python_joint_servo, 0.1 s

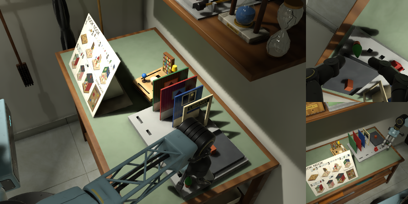R joints 76 71 81 100 -67 67 -108, 695 -283 109, 15 16 -98, -60 80 4, 47, tips 0 -36 176, 30 122 159, 0 33 178, -30 123 159. Torso joints 466. Base. Camera 374 -699 973, 28 64 -71, 92 -40 0
arm.servo_j([1.330, 1.242, 1.414, 1.753, -1.167, 1.167, -1.879])
arm.gripper.move(0.047)
arm.move_thumb(0.000, -0.036, 0.176)
arm.move_index(0.030, 0.122, 0.159)
arm.move_middle(0.000, 0.033, 0.178)
arm.move_ring(-0.030, 0.123, 0.159)
torso.move(0.466)
base.move(0.000, 0.000, 0.000)

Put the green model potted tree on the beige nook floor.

arm.servo_j([1.325, 1.257, 1.386, 1.762, -1.188, 1.139, -1.873])
arm.gripper.move(0.037)
arm.move_thumb(0.000, -0.032, 0.176)
arm.move_index(0.030, 0.125, 0.157)
arm.move_middle(0.000, 0.029, 0.178)
arm.move_ring(-0.030, 0.124, 0.157)
